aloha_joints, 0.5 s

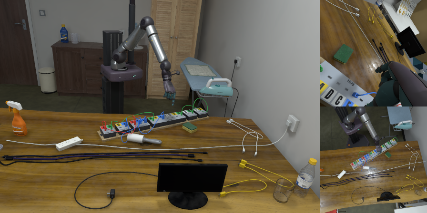R joints -39 40 -23 99 -4 18 25, 569 159 955, -13 -10 -99, 99 0 -13, 72, tips 15 -13 123, 15 105 124, 6 43 74, -10 40 66, -21 39 60. Torso joints 735. Base. Camera 1845 -719 1647, -76 48 -43, 51 86 7
[-0.674, 0.692, -0.405, 1.726, -0.070, 0.318, 0.435, 0.75, 0.015, -0.013, 0.123, 0.015, 0.105, 0.124, 0.006, 0.043, 0.074, -0.010, 0.040, 0.066, -0.021, 0.039, 0.060, 0.735, 0.000, 0.000, 0.000]

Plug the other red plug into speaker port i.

[-0.673, 0.694, -0.404, 1.723, -0.069, 0.319, 0.434, 0.75, 0.015, -0.013, 0.123, 0.016, 0.105, 0.124, 0.006, 0.043, 0.073, -0.010, 0.040, 0.066, -0.021, 0.039, 0.059, 0.735, -0.045, -0.004, 0.000]
